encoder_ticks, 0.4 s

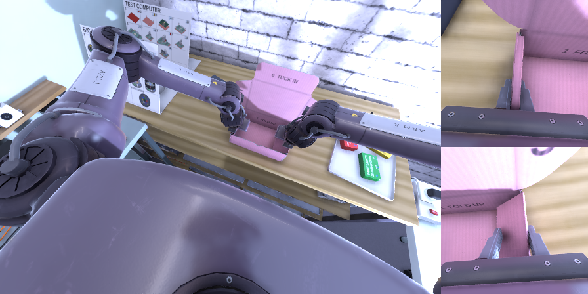R joints 92 30 -111 107 -61 -35 162, 524 -95 59, 52 -1 -85, 0 -100 1, 43. L joints 89 35 -114 105 -53 -35 155, 525 122 22, 50 1 -87, 0 -100 0, 10. Torso joints 758. Base. Head 24 62. Camera 108 25 600, 42 19 -89, 41 -91 0
3093,2395,782,3264,1350,1655,3893,43,3057,2445,746,3245,1440,1648,3806,10,758,0,0,2048,2324,2759

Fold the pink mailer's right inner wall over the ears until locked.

3079,2393,777,3255,1369,1649,3882,40,3047,2446,733,3248,1467,1622,3796,9,757,0,0,2048,2324,2759
